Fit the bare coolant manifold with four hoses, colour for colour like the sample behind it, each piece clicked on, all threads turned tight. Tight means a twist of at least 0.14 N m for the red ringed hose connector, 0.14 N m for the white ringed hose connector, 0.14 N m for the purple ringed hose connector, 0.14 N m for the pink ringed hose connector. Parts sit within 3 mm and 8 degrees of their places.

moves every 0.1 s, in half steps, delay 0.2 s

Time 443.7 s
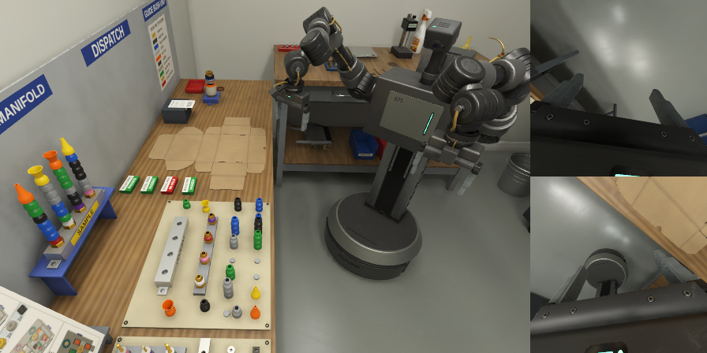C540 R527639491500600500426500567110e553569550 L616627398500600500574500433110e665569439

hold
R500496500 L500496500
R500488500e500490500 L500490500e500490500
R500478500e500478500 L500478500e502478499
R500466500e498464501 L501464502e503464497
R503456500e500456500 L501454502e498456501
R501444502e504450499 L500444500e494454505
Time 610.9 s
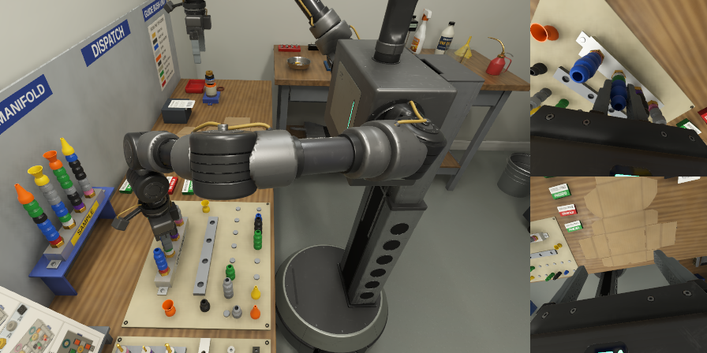C540 R448585506500600500497500600110e507516528 L439662372500600500451500587024e485569340

hold
hold
L498496501
hold
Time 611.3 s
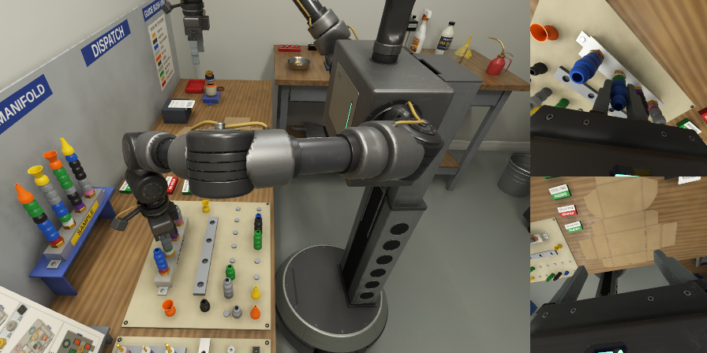C540 R447585506500600500497500600110e507516528 L439661372500600500451500587024e485568340

hold
L498498501
L498500501500500500512
hold
hold
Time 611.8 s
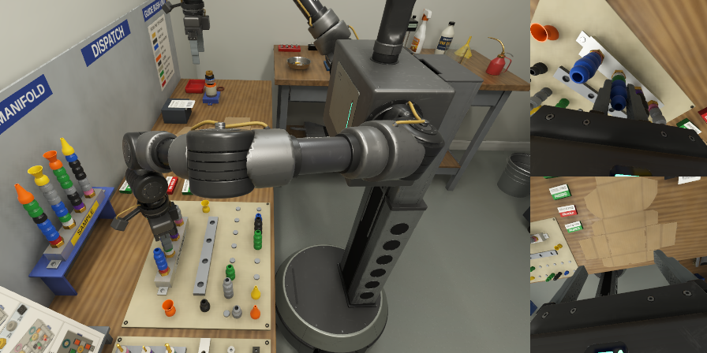C540 R447585506500600500497500600110e507516528 L439661372500600500451500587024e485568340

hold
L502488499
L502464499
L502430499501506502500
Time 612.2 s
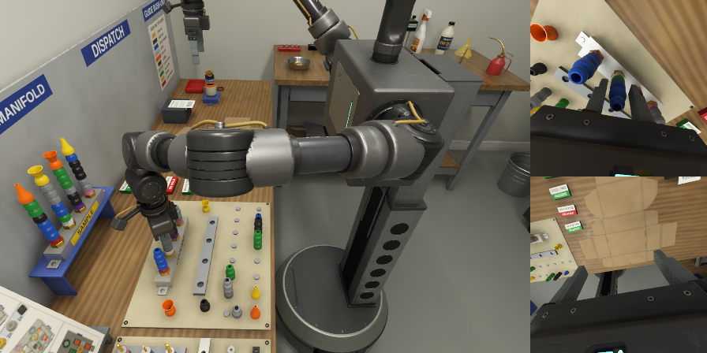C540 R447585506500600500497500600110e507516528 L438661372501600500451500587036e485567340

L506400498500514500500
L526408481500520500503
L561454455500522500500
L590506430500522500500
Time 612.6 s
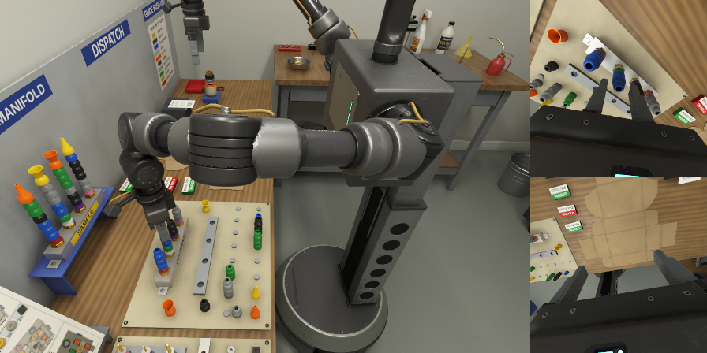C540 R447585506500600500497500600110e507516528 L440646371500600500457500590036e489557338

L601530421502522499500e559504396
L603538420500522497500
L601538424500524500500
L601538427500524500500
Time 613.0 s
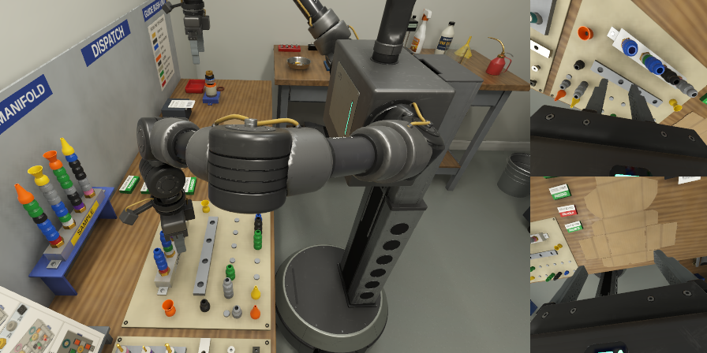C540 R447585505500600500497500600110e507516528 L457649357500600500471500596039e499557319

L601536427500522500500
L596536425499522498500
L589534432499522498500
L571528444499524498500e560516450
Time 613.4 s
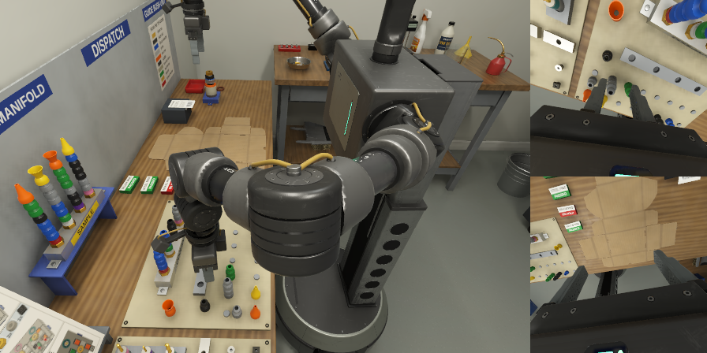C540 R447585506500600500497500600110e507516528 L476656344499600500485500599039e513562302

L552520462502522499500
L529510479502518499500
L514504491500510500500
hold
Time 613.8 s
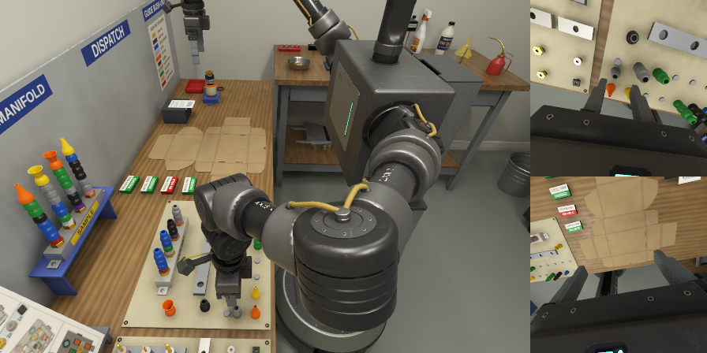C540 R447585505500600500497500600110e507516528 L486660335500600501500499600039e523565294

hold
hold
L500524500
L500550500e489538499
L502574499e486554499
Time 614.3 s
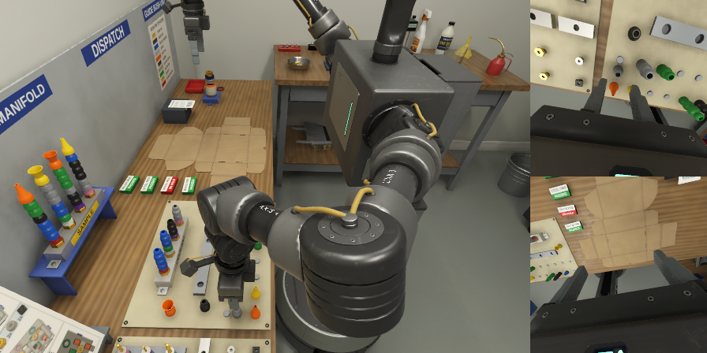C540 R447585506500600500497500600110e507516528 L487660335500600500501500600039e523565294

L499582498e486564502
L500576497500500500500e490562500
L500560500e493552501
L501536502
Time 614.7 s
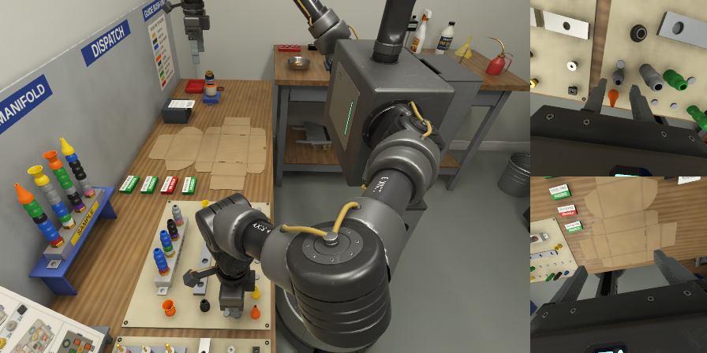C540 R447585505500600500497500600110e507516528 L487674335500600500501500600039e521576294

L501520502
hold
hold
L500500500
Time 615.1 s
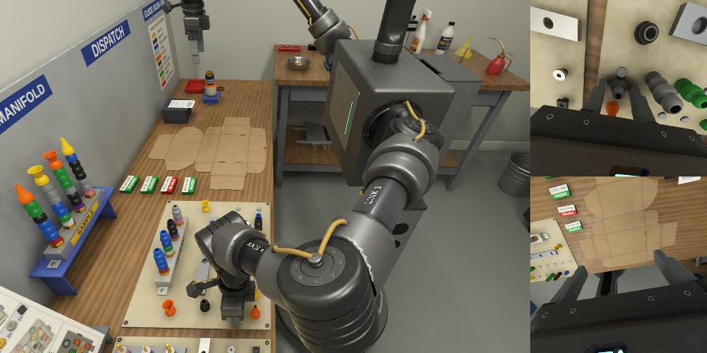C540 R447585506500600500497500600110e507516528 L487680335500600500501500600039e520580294

L500500500500500500479
hold
hold
hold
hold
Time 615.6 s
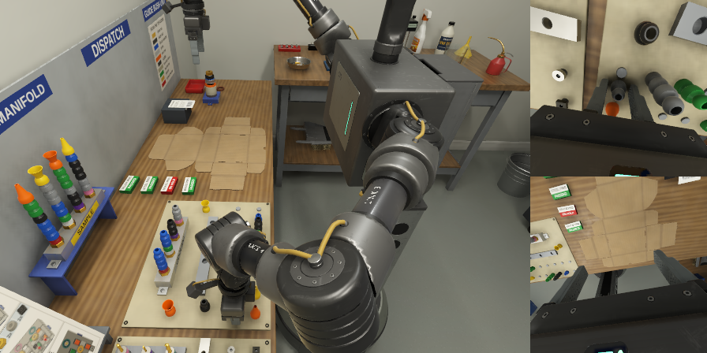C540 R447585506500600500497500600110e507516528 L487680335500600500501500600024e520580294

hold
L500500500500500500492
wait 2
L500480500
L500458500
L500422500
L498402504
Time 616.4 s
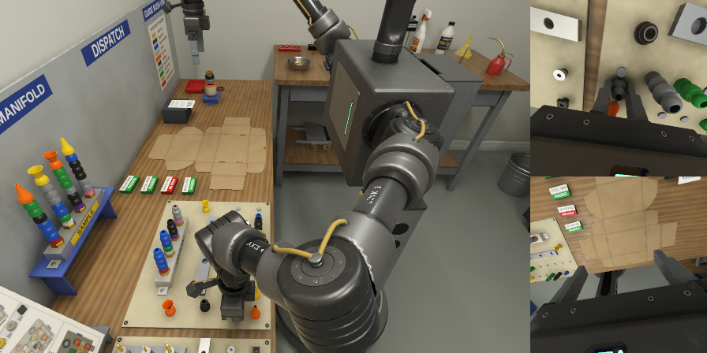C540 R447585505500600500497500600110e507516528 L487677335500600500501500600024e521579294

L483396520e495438512
L462408542e467442530
L438432567e433438561
L423454582e417446579
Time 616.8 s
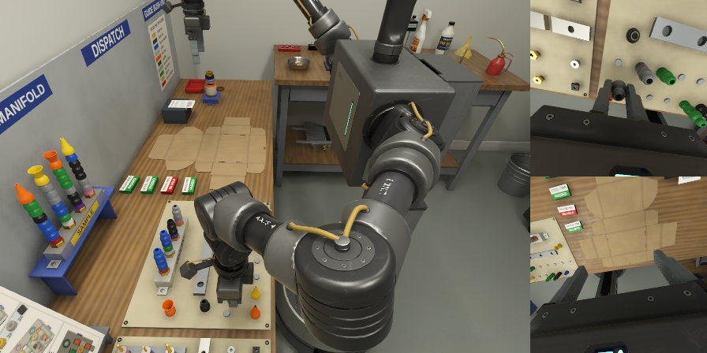C540 R448585505500600500497500600110e507516528 L484659338500600500501500600024e521569295

L413470590e410456592
L412472591e419470590
L412470594
L413470593
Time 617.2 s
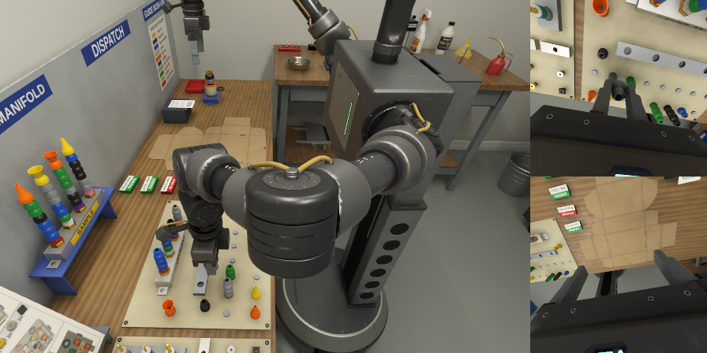C540 R447585506500600500497500600110e507516528 L469652354501600500502500600024e505560311

L413470593
L413470593
L413472593
L415476589
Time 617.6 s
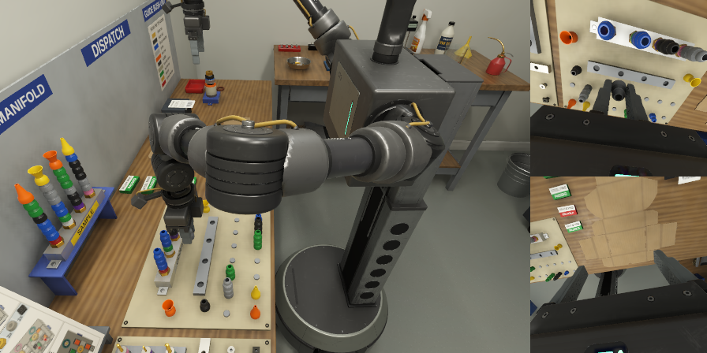C540 R447585505500600500497500600110e507516528 L452646371501600500501500600024e493557330

L434504568
L459534544
L481550518
L493540504
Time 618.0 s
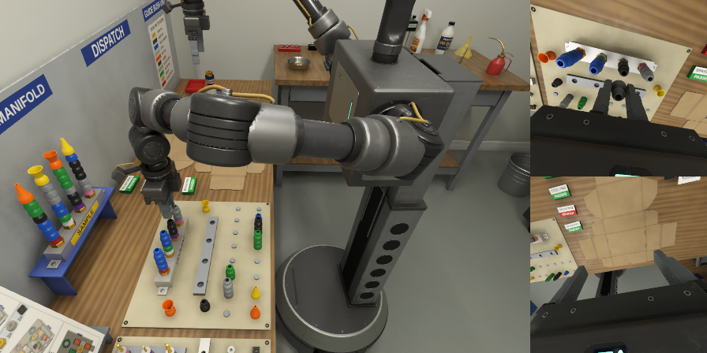C540 R447585506500600500497500600110e507516528 L440646385501600500501500600024e485559348

L500524497
hold
hold
hold
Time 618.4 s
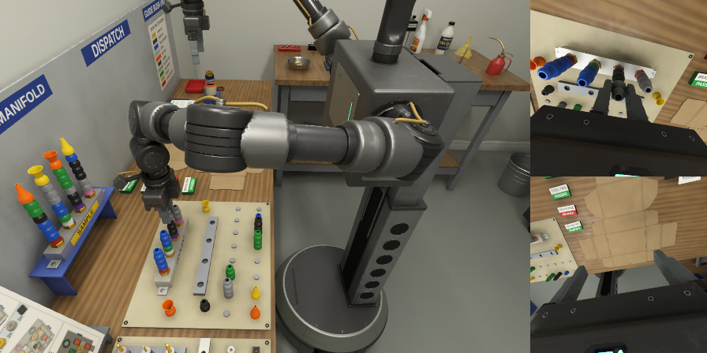C540 R447585505500600500497500600110e507516528 L439652386500600500501500600024e484563349

hold
L499514498500500500490
L499528498
L500538500
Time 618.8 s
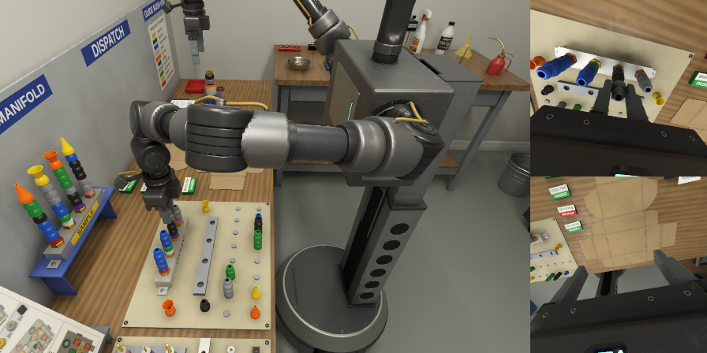C540 R447585506500600500497500600110e507516528 L439652386500600500501500600024e484563349

L498536501
L498530501e497514503
L498534501e497514503
hold
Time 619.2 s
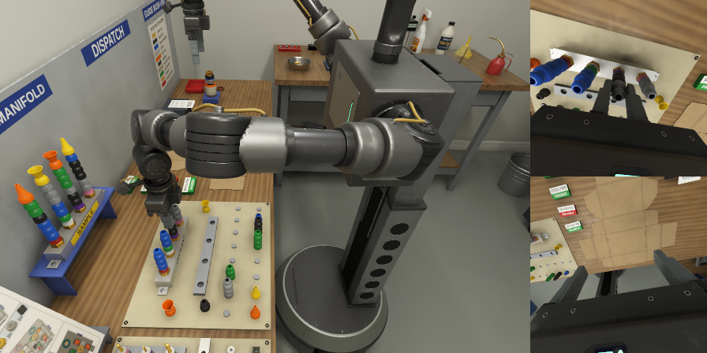C540 R448585506500600500497500600110e507516528 L439657386500600500501500600024e483566349

L500532500
L500516500
L500500500
L500498500
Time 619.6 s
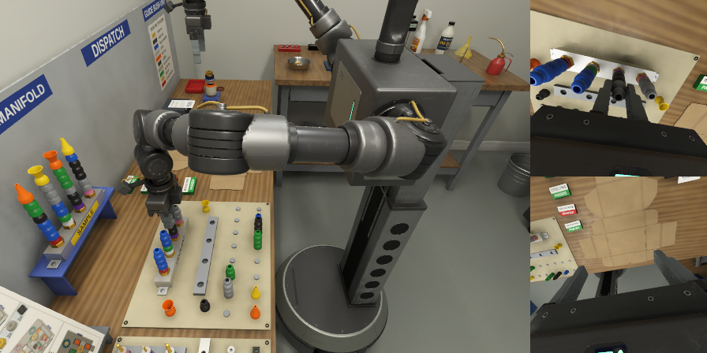C540 R448585506500600500497500600110e507516528 L439657386499600500502500600024e483565349

hold
L498496501
hold
hold
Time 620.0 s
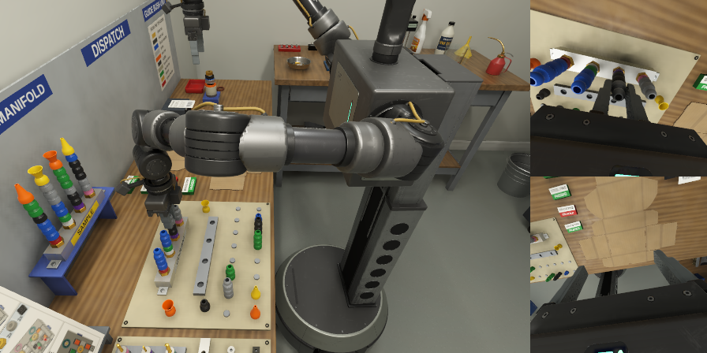C540 R447585506500600500497500600110e507516528 L439657386500600500502500600024e483565349

L498498501
L498500501500500500512
hold
hold
L500500500
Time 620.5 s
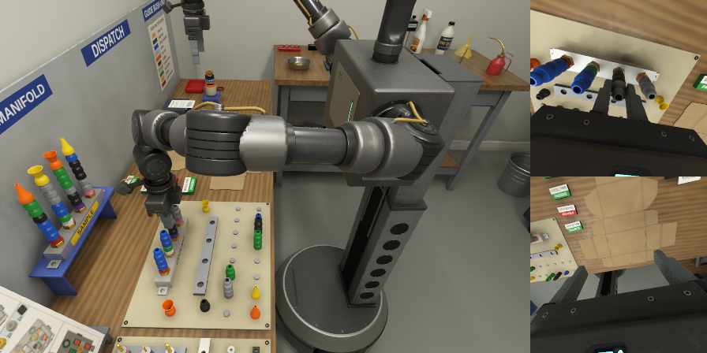C540 R447585506500600500497500600110e507516528 L439657386500600500502500600032e483565349

L502496499
L502476499
L504454502
L519432505500510500500
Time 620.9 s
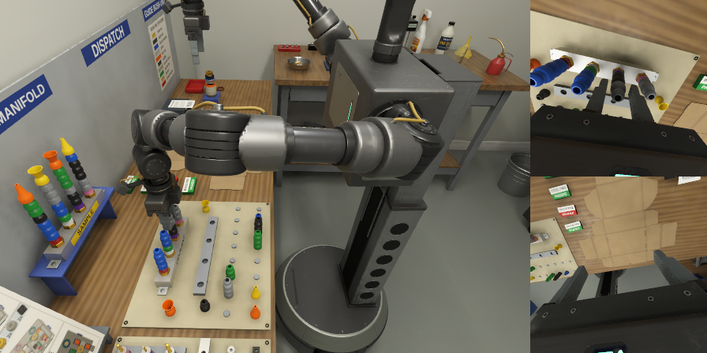C540 R447585506500600500497500600110e507516528 L438656386500600500502500600036e483564349

L540430508500518500503
L573460512500526500500
L599502516500526500500
L615530519500528500500
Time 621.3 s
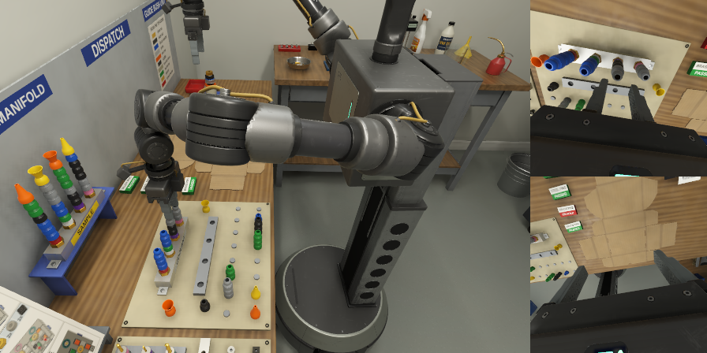C540 R447585506500600500497500600110e507516528 L445644387500600500511500599036e486556345

L617536522502526499500e510508468
L619538524500526497500
L619538524500526497500
L620536523499528498500
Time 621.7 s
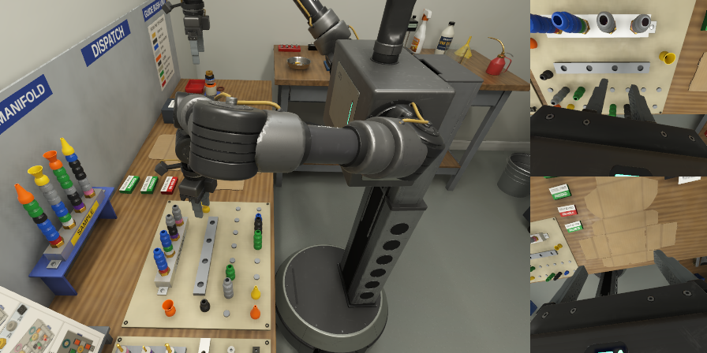C540 R447585505500600500497500600110e507516528 L467650391500600500528500596039e488557339

L617534522500528500500
L608532520500526500500
L592528517502526499500e486516524
L570522512500526497500
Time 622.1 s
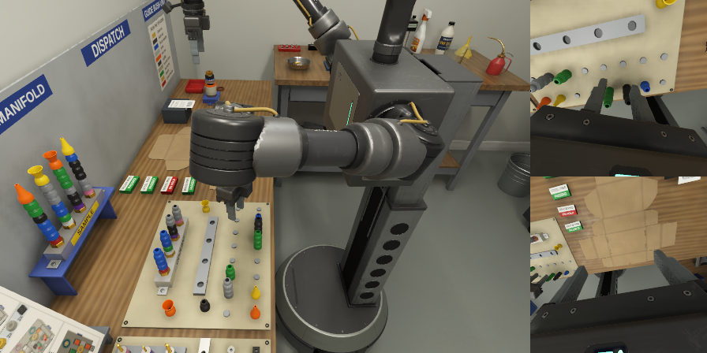C540 R447585506500600500497500600110e507516528 L488657395499600500545501589039e487561340

L549514509500526497500
L525508505
L510504502500508500500
hold
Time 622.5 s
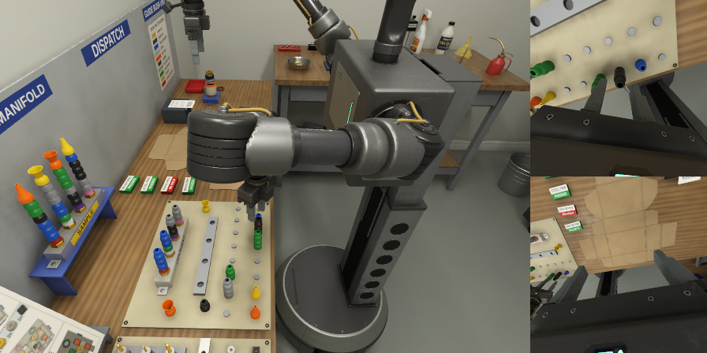C540 R447585506500600500497500600110e507516528 L499660397500600500558500582039e485563344

L500500500
hold
L500512500
L500534500
L500562500
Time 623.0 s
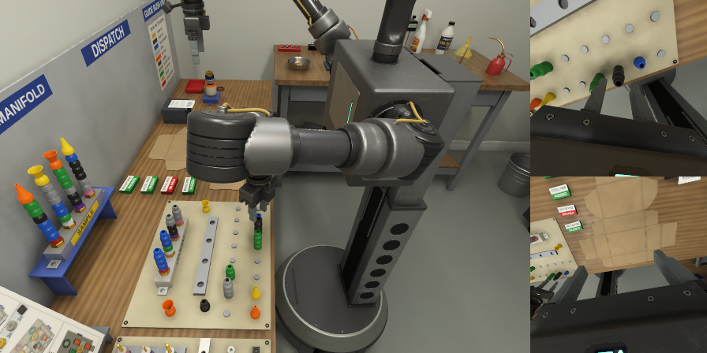C540 R447585506500600500497500600110e507516528 L499660397500600500559500581039e485564345

L500580500
L500582500
L502568499
L502548499e497538505
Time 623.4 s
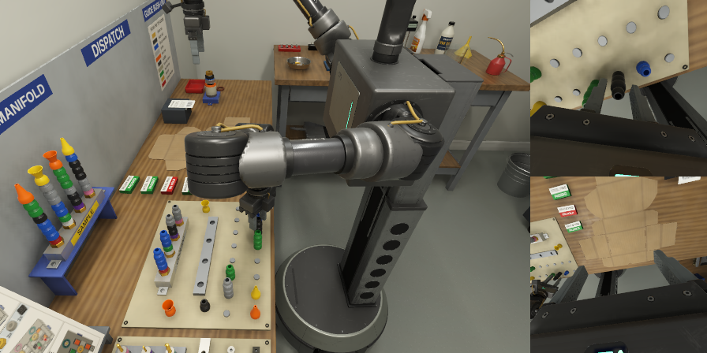C540 R447585506500600500497500600110e507516528 L499674397500600500559500581039e482576346

L500526500
L500512500
hold
hold
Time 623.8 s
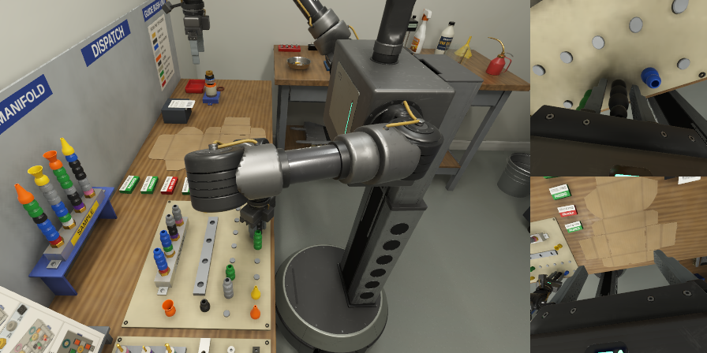C540 R447585506500600500497500600110e507516528 L499680397500600500558500581039e482582347

hold
L500500500500500500479
hold
hold
hold
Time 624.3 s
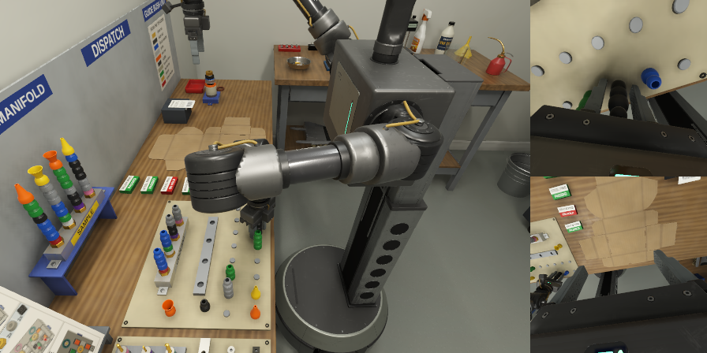C540 R447585506500600500497500600110e507516528 L499680397500600500558500581025e482582346

hold
hold
L500500500500500500490
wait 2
L494482499
L484466500
L456450503
L430444503
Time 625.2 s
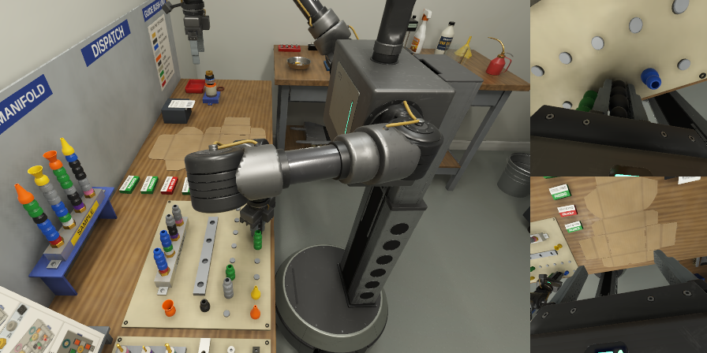C540 R447585506500600500497500600110e507516528 L498679397500600500558500581024e482579346

L404442504
L394444504
L390448503
L392448504e503458513
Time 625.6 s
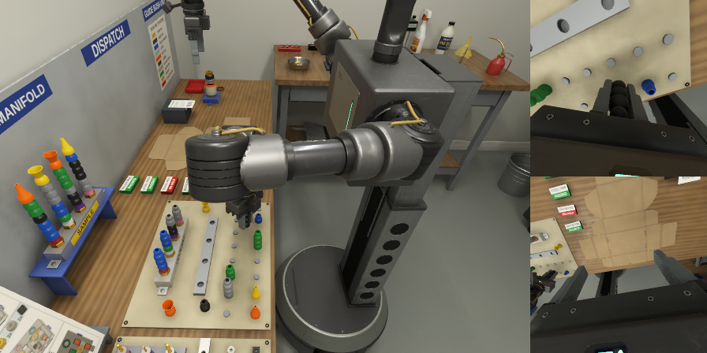C540 R447585506500600500497500600110e507516528 L485669397500600500558500581024e484570344

L392448504e501460523
L390446505e498462533
L389446504
L392450504
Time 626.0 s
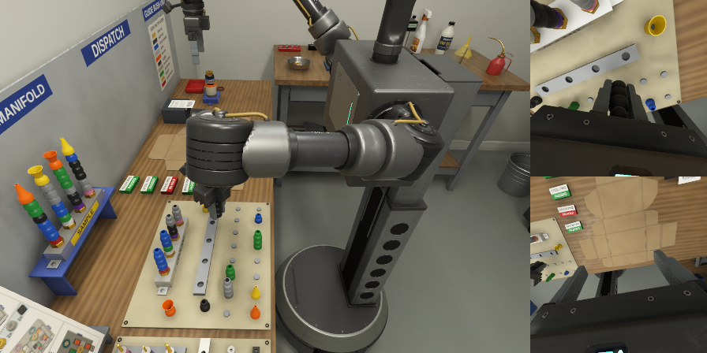C540 R447585506500600500497500600110e507516528 L464659398501600500559500581024e484563348

L400462505
L414474503
L444496502
L472512500
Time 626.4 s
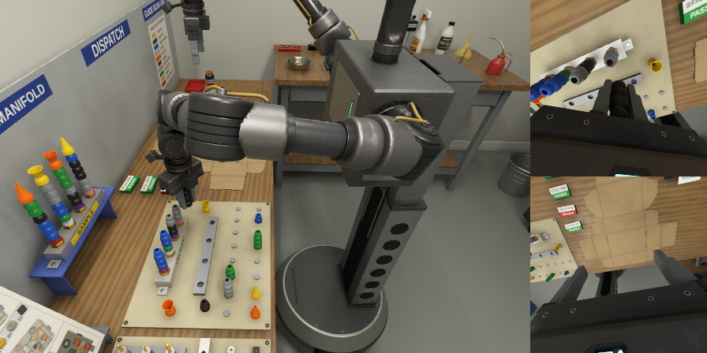C540 R447585506500600500497500600110e507516528 L444650399501600500559500581024e483560357

L492516499
hold
hold
hold
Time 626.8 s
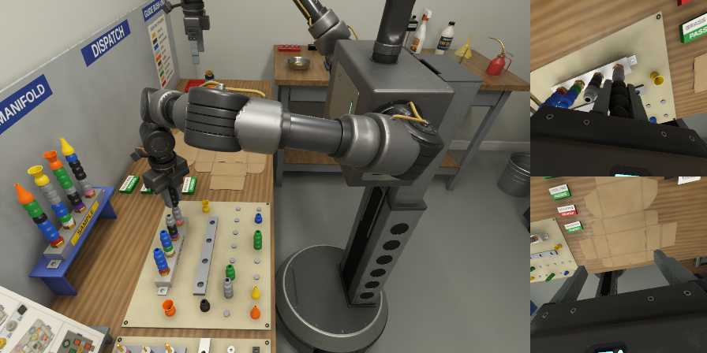C540 R447585506500600500497500600110e507516528 L439652399500600500559500581024e482562360

hold
L500514500
L500530500
L500540500
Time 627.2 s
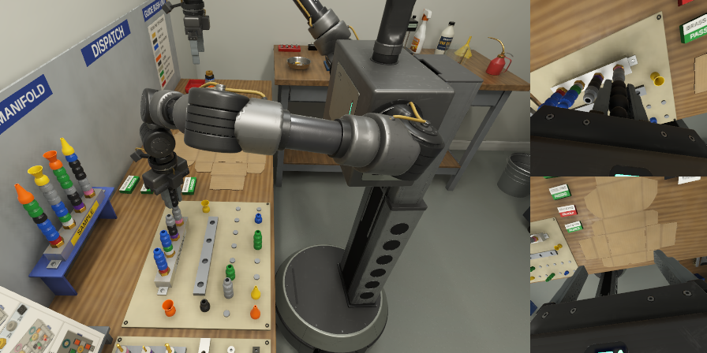C540 R447585506500600500497500600110e507516528 L439652399500600500559500581024e482562360

L498536501
L498530501
L500534500
hold
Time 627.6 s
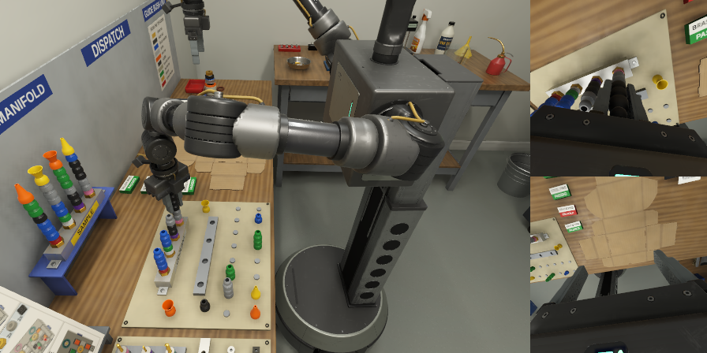C540 R447585506500600500497500600110e507516528 L439656400500600500558500581024e481565361

L500532500
L500516500
L500500500
L500496500
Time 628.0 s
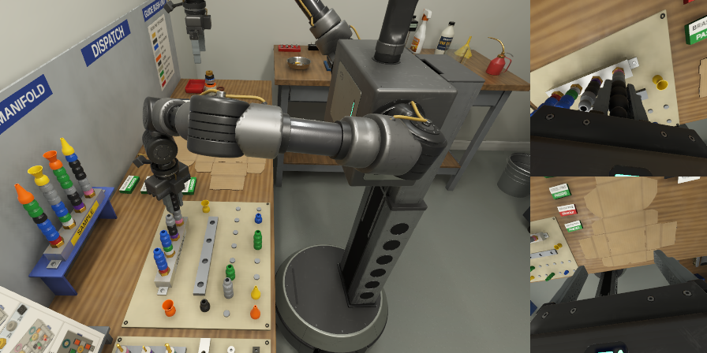C540 R448585506500600500497500600110e507516528 L439656400500600500558501581024e481565361

hold
hold
hold
hold
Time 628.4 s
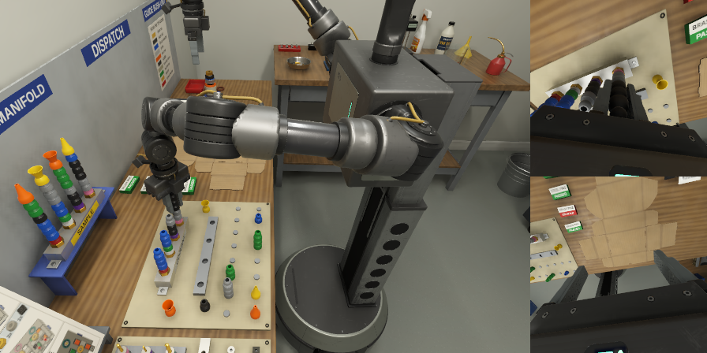C540 R447585506500600500497500600110e507516528 L439656400500600500559500581024e481565360

hold
L500500500500500500512
hold
hold
L500500500
